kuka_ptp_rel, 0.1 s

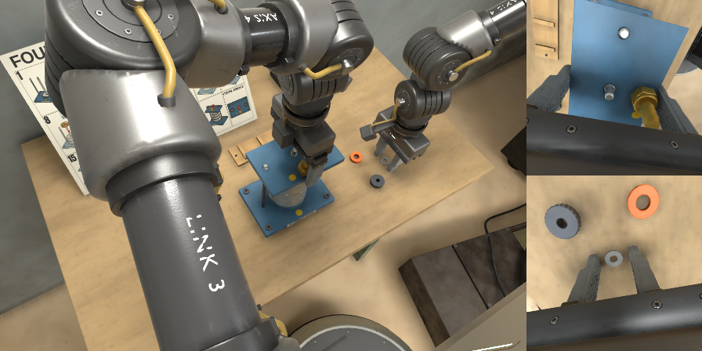R joints 89 31 -125 109 -57 -12 75, 447 -244 12, 0 0 -100, 100 0 0, 36. L joints 104 -2 -111 96 -67 11 97, 475 -1 167, 0 0 -100, -100 0 0, 94. Torso joints 788. Camera 200 243 739, 41 -27 -87, -50 -87 3

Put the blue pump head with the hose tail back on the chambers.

L: PTP_REL {A1 -0.26, A2 -0.07, A3 -0.14, A4 -0.19, A5 0.08, A6 -0.19, A7 -0.12}
L: GRIP(69.6)
